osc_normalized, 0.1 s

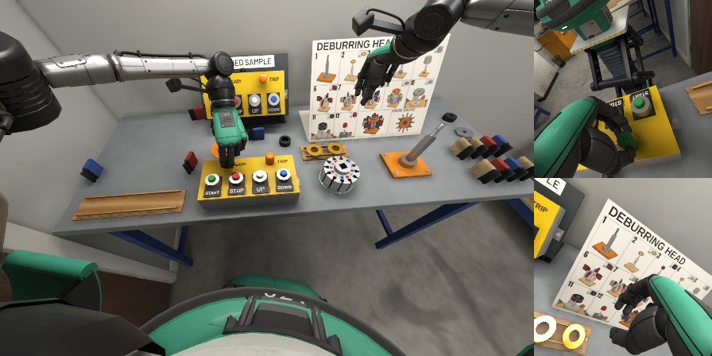R 595 -168 203, 1 1 -100, 100 1 1, 25, tips 15 27 125, 24 67 126, 6 67 126, -10 40 66, -21 39 59. L 431 184 82, -8 14 -99, 88 47 0, 18, tips 16 -30 124, 23 -63 125, 6 -63 125, -10 -43 56, -22 -41 51. Base. Head 9 49. Camera 121 11 465, 56 10 -82, 15 -99 -2

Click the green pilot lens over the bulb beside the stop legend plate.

[0.000, 0.000, 0.000, 0.000, 0.000, 0.000, 0.48, 0.000, 0.000, 0.000, 0.000, 0.000, 0.000, 0.000, 0.000, 0.000, 0.000, 0.000, 0.000, 0.000, 0.000, 0.000, -0.007, 0.004, -0.016, 0.000, 0.000, 0.000, 0.94, 0.000, 0.000, 0.000, 0.003, 0.006, 0.000, 0.000, 0.000, 0.000, 0.001, -0.007, -0.001, 0.000, 0.000, 0.000, 0.000, 0.000, 0.000, 0.000, 0.000]
